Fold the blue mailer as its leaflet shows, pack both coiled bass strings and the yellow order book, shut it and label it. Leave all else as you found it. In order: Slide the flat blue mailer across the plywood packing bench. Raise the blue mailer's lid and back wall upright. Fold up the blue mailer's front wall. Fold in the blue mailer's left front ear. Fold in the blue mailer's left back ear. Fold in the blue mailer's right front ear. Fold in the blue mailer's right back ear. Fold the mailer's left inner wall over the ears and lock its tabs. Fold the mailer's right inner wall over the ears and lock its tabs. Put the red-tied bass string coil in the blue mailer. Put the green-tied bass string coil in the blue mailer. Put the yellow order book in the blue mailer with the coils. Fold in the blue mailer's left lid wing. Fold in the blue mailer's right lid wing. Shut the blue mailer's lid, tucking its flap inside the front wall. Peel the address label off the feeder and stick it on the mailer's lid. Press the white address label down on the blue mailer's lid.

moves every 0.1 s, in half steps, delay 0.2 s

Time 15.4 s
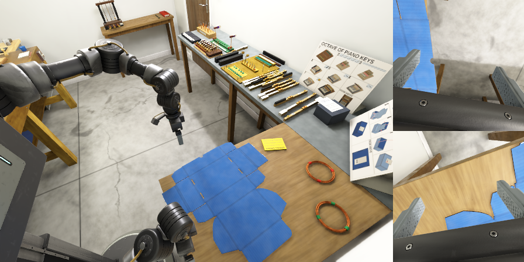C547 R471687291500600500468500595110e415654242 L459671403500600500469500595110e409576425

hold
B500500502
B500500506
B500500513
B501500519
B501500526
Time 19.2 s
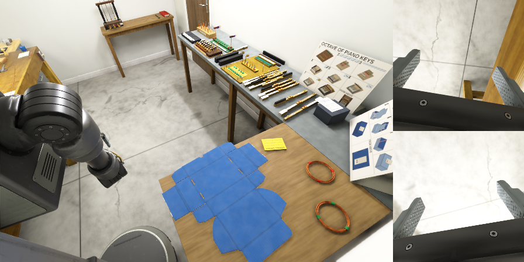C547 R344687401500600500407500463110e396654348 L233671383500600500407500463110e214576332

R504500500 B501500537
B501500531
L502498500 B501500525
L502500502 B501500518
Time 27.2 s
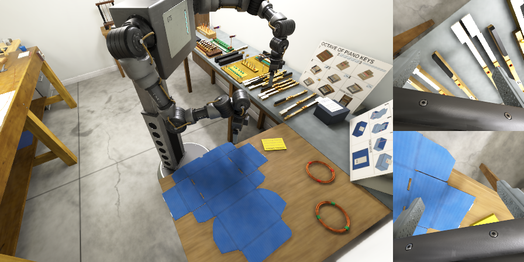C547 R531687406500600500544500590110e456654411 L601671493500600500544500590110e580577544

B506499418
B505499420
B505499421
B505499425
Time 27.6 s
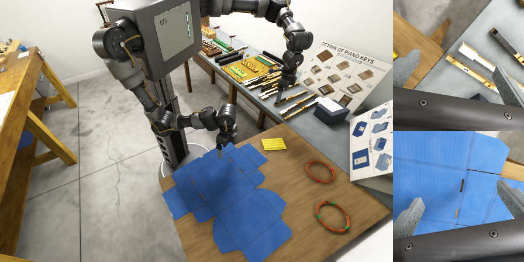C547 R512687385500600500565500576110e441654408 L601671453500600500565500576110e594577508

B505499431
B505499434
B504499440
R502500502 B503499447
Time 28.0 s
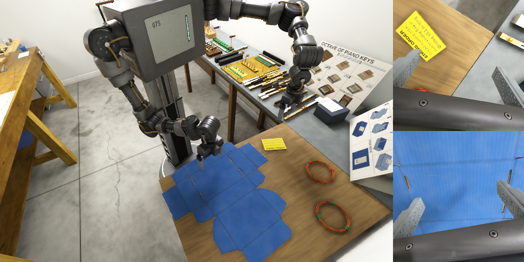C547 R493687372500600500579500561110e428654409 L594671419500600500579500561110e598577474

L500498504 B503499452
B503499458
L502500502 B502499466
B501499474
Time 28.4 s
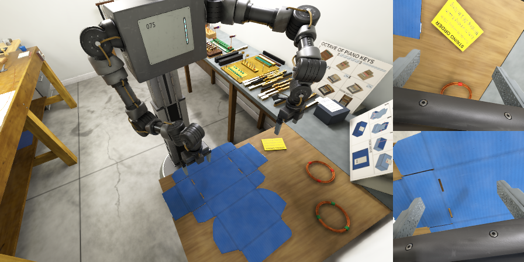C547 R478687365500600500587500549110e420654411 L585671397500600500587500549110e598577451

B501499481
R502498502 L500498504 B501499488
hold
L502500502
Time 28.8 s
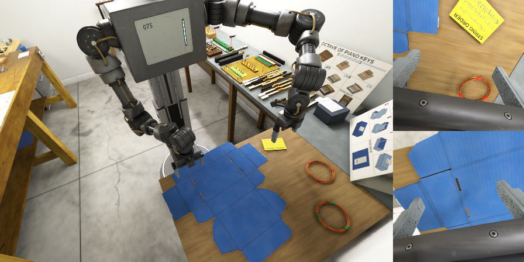C547 R472687363500600500590500544110e416654412 L581671389500600500590500544110e596577442

hold
hold
hold
B500500500
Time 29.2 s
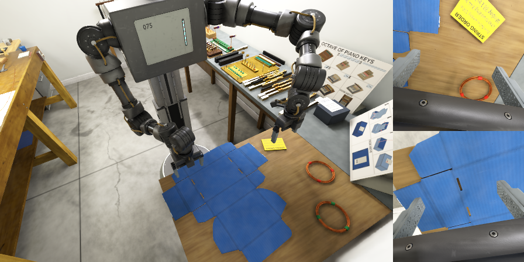C547 R472687363500600500590500544110e416654412 L581671389500600500590500544110e596577442

hold
L498500500500506500500
L498502498498512498500
L496502496498520498500
L494502494498528498500
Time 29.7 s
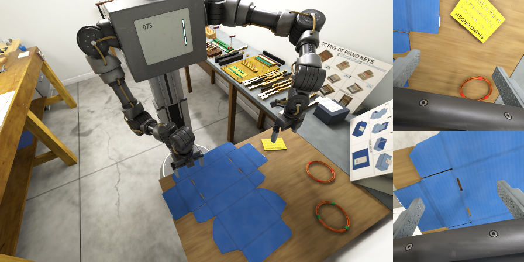C547 R472687363500600500590500544110e416654412 L581671389500600500591500541110e596577442

L492504492498536496500e496508496
L492506490496544494500e496510496
L490506490496552494500e496510496
L488504486496558494500e496508496
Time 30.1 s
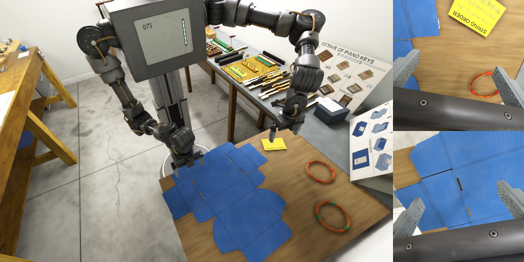C547 R472687363500600500590500544110e416654412 L580672388502600498598498521110e596578441

L486506486496562492500e496512498
L484508485496568490500e496512498
L485506483496572490500e496512498
L483506481496576488500e494512494
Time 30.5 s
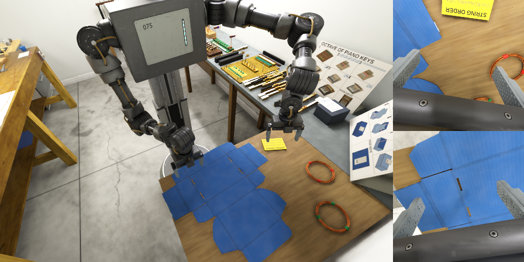C547 R472687363500600500590500544110e416654412 L578673385506600493597493479110e595580440

L483506481498578486500e492512492
L481506481499582484500e492514494
L479504481499584482500e492514494
L479504481499584482500e492514494
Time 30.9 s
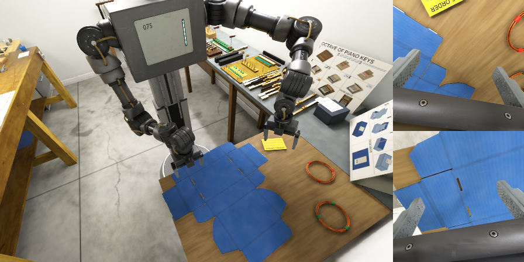C547 R472687363500600500590500544110e416654412 L574675381510599488571485431110e593582439

L479502481501582480500e492514494
L479502481501580480500e494514496
L479502481501580478500e494514496
L479500483501576478500e494516498
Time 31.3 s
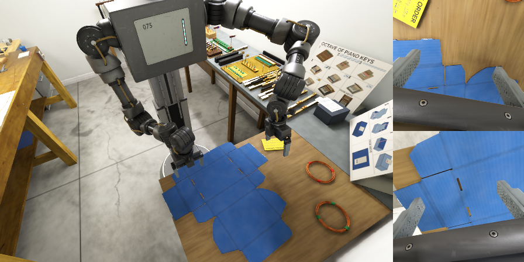C547 R472687363500600500590500544110e416654412 L570675377513597481517478404110e592585437

L479498483501574478500e494512498
L479500485501568478500e494514498
L481498485501564478500e494510496
L482498487503558478500e494510496
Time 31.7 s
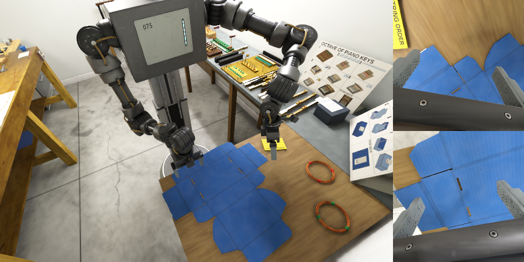C547 R472687363500600500590500544110e416654412 L565675374516595473461481410110e590588437

L484498487503554480500e494508496
L486500490501546482500e494510498
L488498492501540484500e496510500
L488498494500532486500e496506498
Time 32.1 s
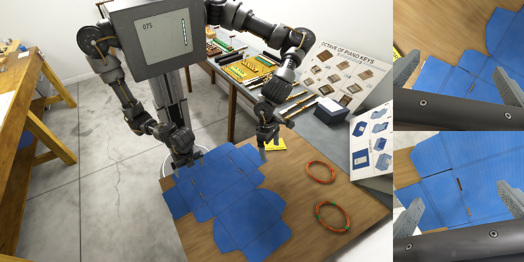C547 R472687363500600500590500544110e416654412 L562675371518593468427491433110e589590436

L492498496502526490500e498502498
L494498496502518492500e500504500
L496498496500512496500
hold
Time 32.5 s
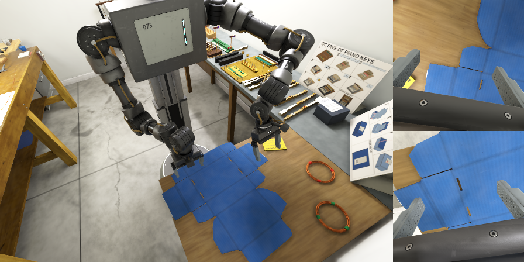C547 R472687363500600500590500544110e416654412 L560675370519592465413499451110e588591435

hold
L500500502
R502498496498498500500
R513492484492488500500
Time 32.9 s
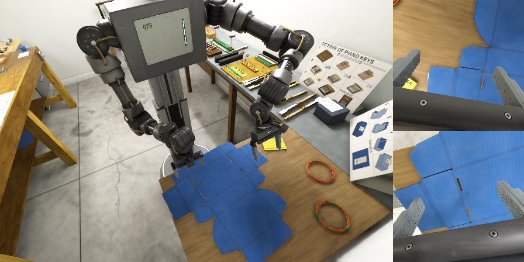C547 R472687363500600500590500544110e416654412 L560675369518591464411500454110e589591436

R529480465480474497500
R548468446468458497500
R567452428456442496500
R583440421448426498500
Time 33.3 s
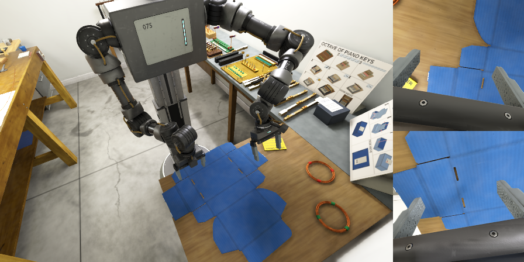C547 R478684356502599487581506558110e416653406 L559675369518591464411500454110e589591436

R597428423442412502500
R606424434436400508500
R608426448431390516500
R599438463431384526500
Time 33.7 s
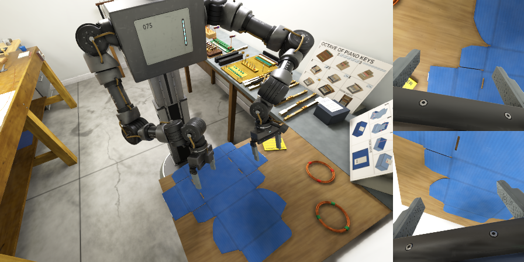C547 R497670341519587454535537586110e417646388 L560675369518591464411500454110e589591436

R581456479435380536500
R550484488440382546500
R514510490446386556500e475408403
R475532483456396562500e471400409
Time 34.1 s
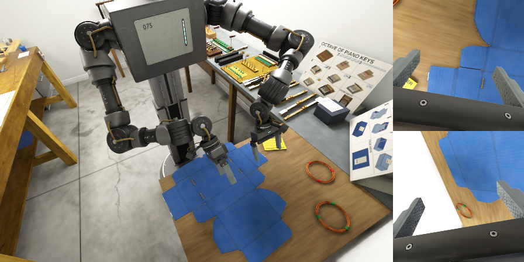C547 R514661335544570444456571554110e414629365 L560675369518591464411500454110e589591436

R437544472464406567500e469396419
R407548461474420567500e464402433
R384546452482434565500e466406445
R374536450490446562500e468412455
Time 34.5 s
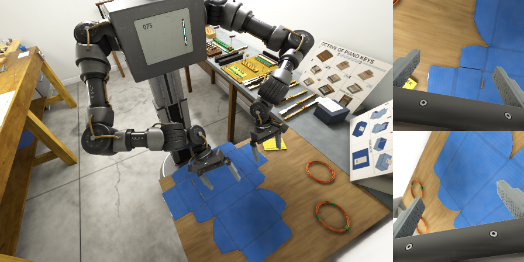C547 R504669330545577455412545489110e408609348 L560675369518591464411500454110e589591436

R376524452496460554500e471426467
R389512458500472544500e477442477
R413506469501480534500e483456483
R443502480501488522500e490470490
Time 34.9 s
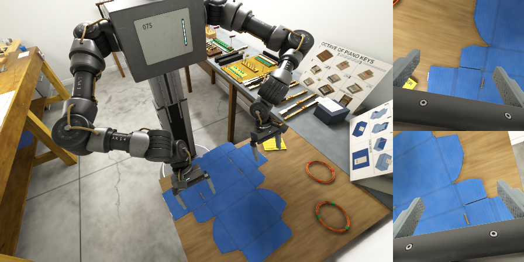C547 R479674320526589462409509459110e401594341 L559675369518591464411500454110e589591436

R474500493502494510500
R492500498
R498500500500500502500
hold
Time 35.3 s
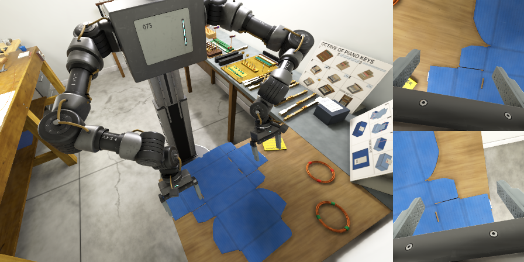C547 R471675317519591464412501453110e399590339 L559675369518591464411500454110e589591436

hold
R502504500 L500506500
R502518500e500518500 L500518500e498516498
R500536502e500536500 L500534500e498534498
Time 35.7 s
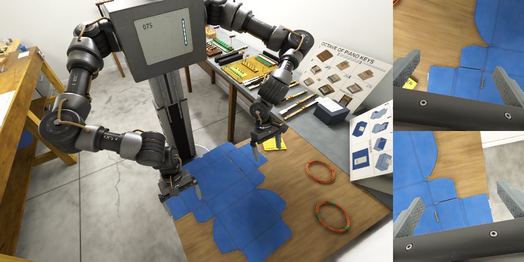C547 R471675317519591464411500454110e400590339 L560675369518591464411500454110e588592436

R498550502e498548500 L500548500e498548498
R500554498e500550502 L500556500e498552500
R500550498e500548502 L500552500e498548500
R500542500e500542500 L500540500e500542500
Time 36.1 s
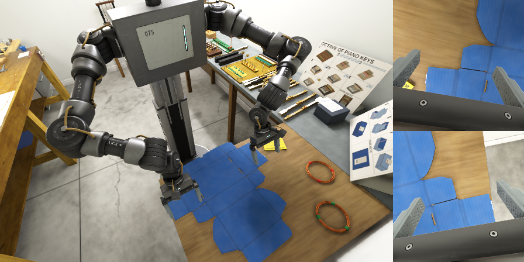C547 R471684317519591464411500454110e400599339 L559685369518591464411500454110e588600436

R500538502e498540500 L500536500e500540498
R500532502e498538498 L500532502e500538498
R500520500e498526498 L500520500e500526498
hold
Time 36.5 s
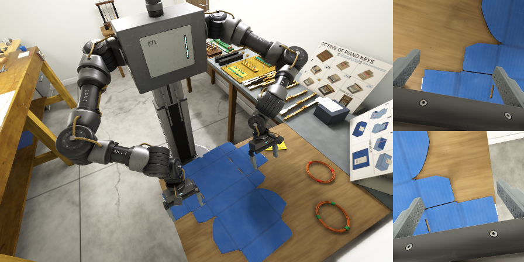C547 R471693318519591464411500454110e400608339 L559693369518591464411500454110e588609436

hold
hold
hold
R500514502500500500460 L500516502500500500460
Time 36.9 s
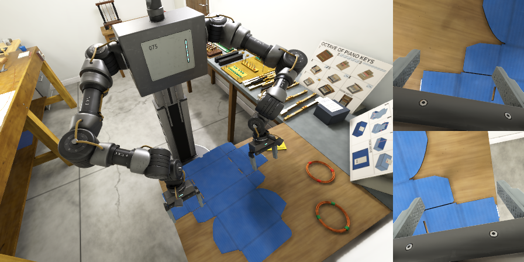C547 R471693317519591464411500454110e400609339 L559693369518591464411500454110e589610436

R500530502500500500460 L498532504500500498460
R498550502500500500460 L498550506500498498460
R498558502500498500460 L498556504500498500460
R498548502500498500460 L498548506500500500460
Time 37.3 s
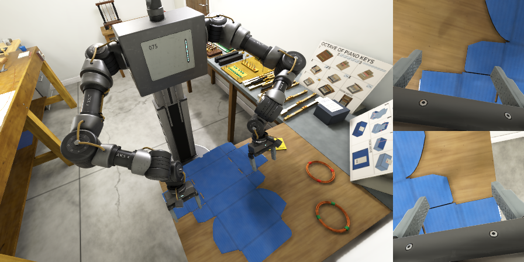C547 R471699318519591464411500454080e400612340 L559699370519591464412500453090e587613436

R500530502498500500460 L498530504498500500460
R500518502498500498460 L498520502498500500460
R500516504500500498463 L500516502500500500460
L502512504502500500467
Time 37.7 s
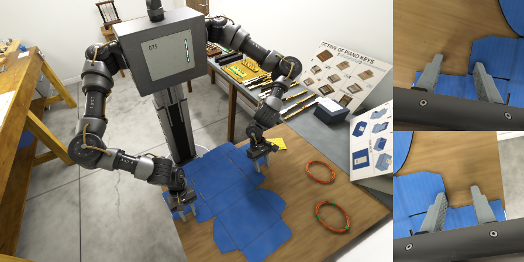C547 R471707318519591464412500453023e400616342 L559706370519591463412500453033e586618437

hold
hold
R500506498500500502500
R502502496 L506506502
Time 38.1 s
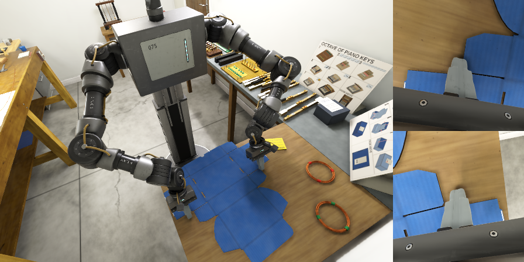C547 R471707319520591464412501453000e400617342 L558707370519591463412499453000e586618437

R502490496 L506494500
R506478494 L508482498
R508486500 L510488500
R510504508 L510506508
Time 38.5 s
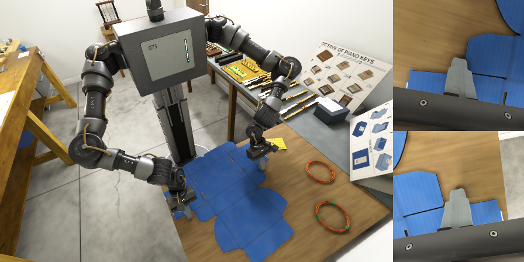C547 R471706318519591464412500453000e400616342 L559706370519591464412500453000e586617437

R506518510 L506516508
R502516504 L502516504
R500510500
L498506500
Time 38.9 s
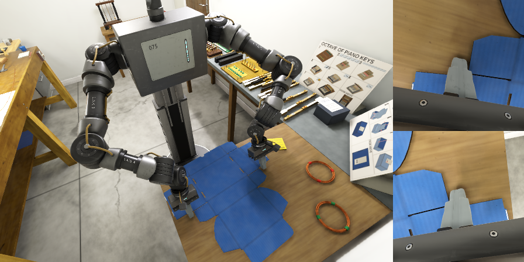C547 R473707319519591464412500453000e402617342 L561707372519591464412500453000e587618439

L498506500500500500500
hold
L498506502
R496504506 L494504506
R492502512 L490502512
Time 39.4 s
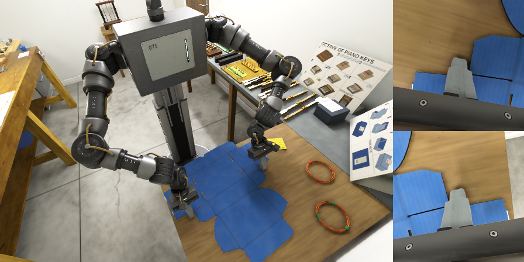C547 R472707319519591464412500453000e402617342 L561707372520591464412500453000e587618439

R487502518 L482502513
R483502519 L478502511
R477502525 L474502511
R473502529500502500500 L476502513502504500500
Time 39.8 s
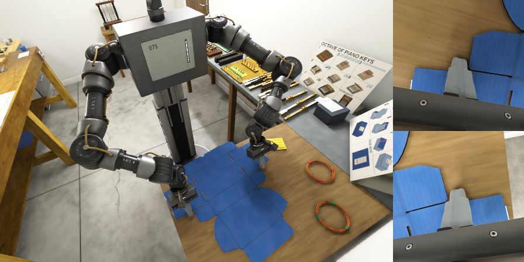C547 R471707322519591464412500453000e400618342 L558707373520591464412500453000e587619439

R467502535500504500500 L475502517
R463502539 L473502521500504500500
R460502543502504502500 L471502523
R460502543e476500501 L473502523500504502500
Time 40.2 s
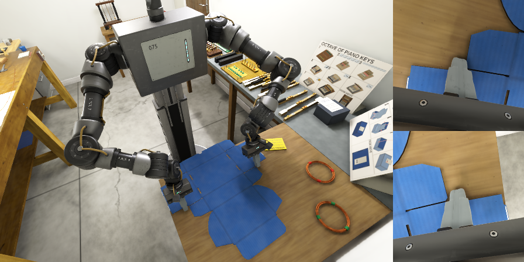C547 R464707328519591463411500455000e394619343 L553707376519591463411501455000e586620439

R465502539 L475502519
R471502533500502500500 L479502517502502500500
R479502525 L482502513502502500500
R485502516500502500500 L488502508
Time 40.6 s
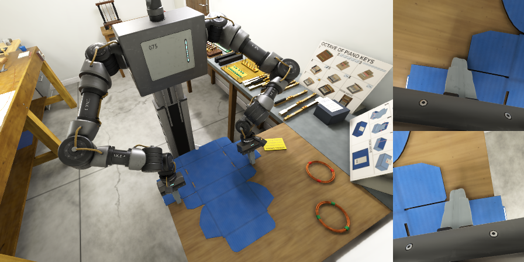C547 R457707337518591463410500456000e389619343 L548707380518591463410500457000e585621439

hold
L498502502
hold
R500502500
